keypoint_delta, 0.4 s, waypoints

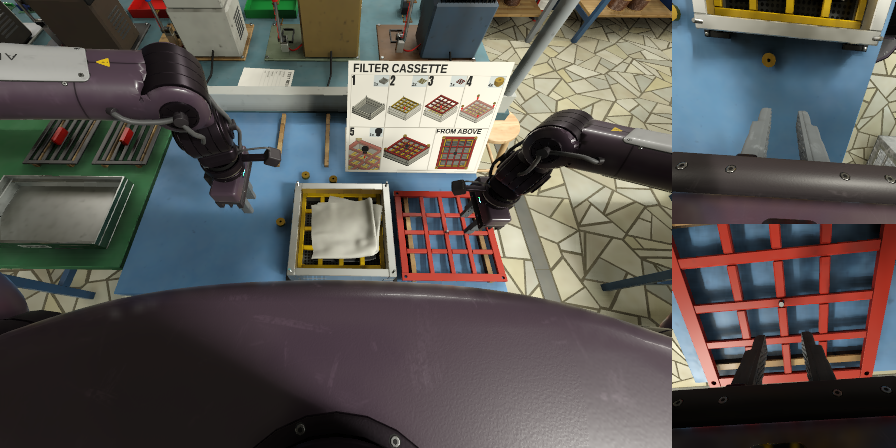R 335 581 276, -1 100 -1, 1 1 100, 36. L -195 488 282, 0 100 0, -1 0 -100, 26. Base. Camera 670, 0 91 42, 100 0 0

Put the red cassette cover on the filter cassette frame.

R501526499502500503502499503 L498501500501499501501499501 B500499500
